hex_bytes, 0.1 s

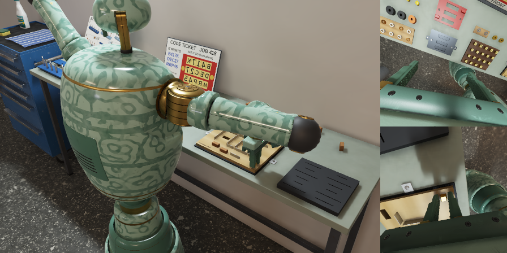R 210 779 964, 0 100 0, -66 0 -75, 20. L -356 458 1497, 0 100 0, 83 0 -56, 110. Base. Camera 1692, -2 54 84, 100 3 0

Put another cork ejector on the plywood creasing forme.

7F98007DF800800800D19800800800800800800000800800800
